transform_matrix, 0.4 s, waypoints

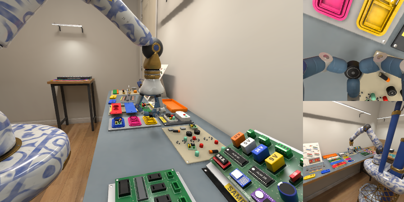R 505 151 67, 1 0 -100, 99 -13 1, 19, tips 0 -18 132, 15 8 132, -16 9 132. Base. Camera 378 -347 265, 23 94 -26, 97 -24 2
matrix: 0.133 0.991 0.014 0.505 0.991 -0.133 0.004 0.151 0.006 0.013 -1.000 0.067; gripper: 0.019; thumb: 0.000 -0.018 0.132; index: 0.015 0.008 0.132; middle: -0.016 0.009 0.132
base: 0.000 0.000 0.000

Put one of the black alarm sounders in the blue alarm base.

matrix: -0.355 0.935 0.011 0.409 0.935 0.355 0.007 0.237 0.003 0.012 -1.000 0.067; gripper: 0.005; thumb: 0.000 -0.016 0.131; index: 0.012 0.007 0.130; middle: -0.012 0.007 0.130
